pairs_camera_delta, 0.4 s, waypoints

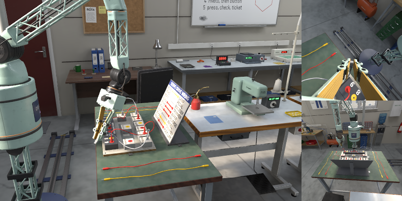R -276 185 1323, -35 94 4, -81 -32 50, 14. Base. Camera 1556, 0 -94 -34

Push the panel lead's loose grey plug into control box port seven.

position x=-21 y=-50 z=+70 rotation rx=+18.2 ry=-11.6 rz=-14.6 grip=-6 | base forward=+0 left=+0 turn_left=+0.0
